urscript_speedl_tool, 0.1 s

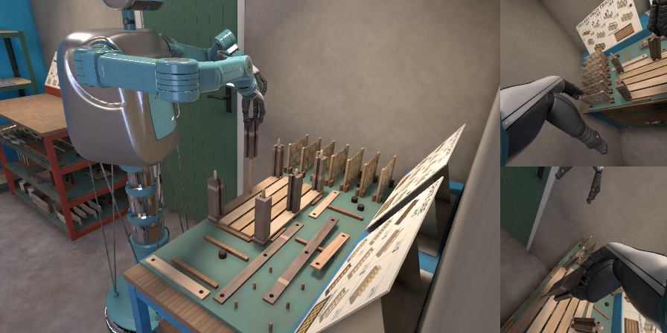R 12 342 1087, -3 100 -1, 58 2 81, 28, tips 15 24 124, 21 67 125, 4 67 125. L 2 294 1365, 0 100 0, -99 0 13, 96, tips 15 12 123, 21 -106 124, 4 -106 125. Base. Camera 655, 1 43 91, 100 -2 0

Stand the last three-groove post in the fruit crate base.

speedl(in_tool([0.000, 0.002, 0.068, 0.00, 0.00, 0.00]), a=5) # right
rq_move(220) # right
set_thumb([0.000, 0.000, 0.000]) # right
set_index([0.000, 0.000, 0.000]) # right
set_middle([0.000, 0.000, 0.000]) # right
speedl(in_tool([0.000, 0.000, 0.000, 0.00, 0.00, 0.00]), a=5) # left
rq_move(0) # left
set_thumb([0.000, 0.000, 0.000]) # left
set_index([0.000, 0.000, 0.000]) # left
set_middle([0.000, 0.000, 0.000]) # left
set_base([0.000, 0.000, 0.00])
